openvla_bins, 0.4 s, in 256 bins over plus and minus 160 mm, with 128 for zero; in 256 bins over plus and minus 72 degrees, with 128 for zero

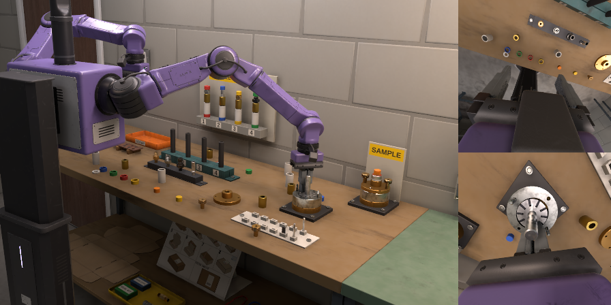R 246 114 1578, -2 95 30, -97 4 -22, 8. L -340 -207 1776, -2 95 30, 85 18 -50, 94. Base. Camera 646, 2 -95 -30

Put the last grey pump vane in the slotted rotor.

127 76 107 128 127 128 24 128 128 128 128 128 128 255 128 128 128
